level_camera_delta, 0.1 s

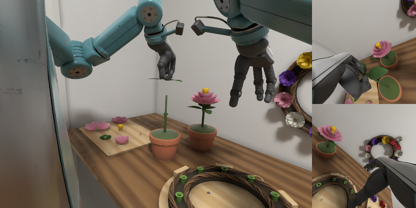R 210 82 416, 0 100 0, 82 0 57, 96, tips 15 -12 123, 21 106 124, 4 106 125. L 36 73 626, 0 100 0, -40 0 -92, 2, tips 18 -34 106, 19 -58 107, 6 -44 68. Base. Camera 327, 1 23 97, 100 -3 0

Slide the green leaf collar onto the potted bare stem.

R500500500 L500510500501500499498t500499499i500503499m500500500
